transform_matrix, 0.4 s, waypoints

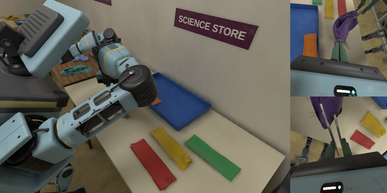R 436 -64 227, 7 -16 -99, 61 -77 17, 22. L 587 115 248, -23 -70 -67, -95 32 -1, 2. Base. Camera 119 -638 714, 53 58 -62, 75 -66 2
right matrix: 0.788 0.612 0.069 0.436 0.615 -0.773 -0.157 -0.064 -0.043 0.166 -0.985 0.227; gripper: 0.022
left matrix: -0.222 -0.947 -0.232 0.587 -0.637 0.321 -0.701 0.115 0.738 -0.008 -0.674 0.248; gripper: 0.002
base: 0.000 0.000 0.000

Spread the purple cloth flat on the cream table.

right matrix: 0.915 0.403 -0.021 0.436 0.400 -0.912 -0.094 -0.058 -0.057 0.078 -0.995 0.224; gripper: 0.014
left matrix: -0.221 -0.948 -0.231 0.581 -0.637 0.319 -0.702 0.131 0.739 -0.008 -0.674 0.255; gripper: 0.000
base: -0.001 0.000 0.001
